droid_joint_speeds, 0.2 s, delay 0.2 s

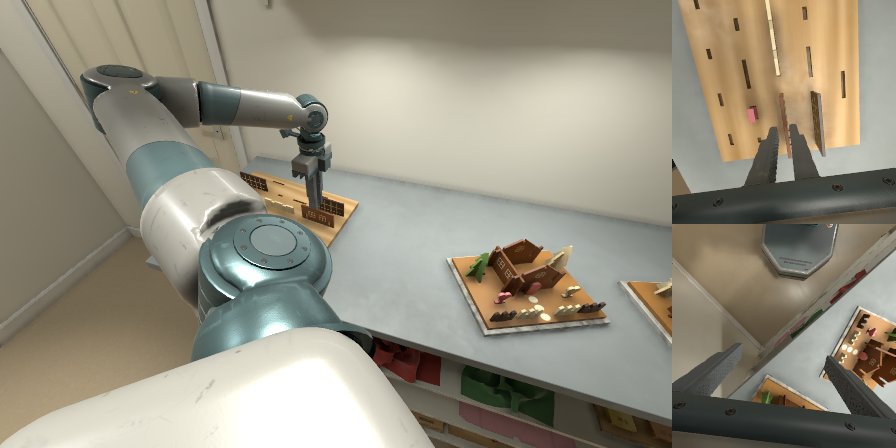R joints 104 17 -84 89 -77 100 -106, 601 -25 300, 0 0 -100, 0 100 0, 128. L joints 72 115 -85 112 -87 76 129, 254 692 98, 0 -1 -100, 74 68 0, 18. Torso joints 753. Base. Head 69 43. Camera 84 81 603, 26 68 -68, 93 -36 0

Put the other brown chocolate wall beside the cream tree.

[0.00, 0.00, 0.00, 0.00, 0.00, 0.00, 0.00, 0.00, -0.05, -0.08, -0.19, -0.04, -0.08, -0.22, 0.03, 0.86, 0.000, 0.000, 0.000, 0.00, 0.00, 0.00]
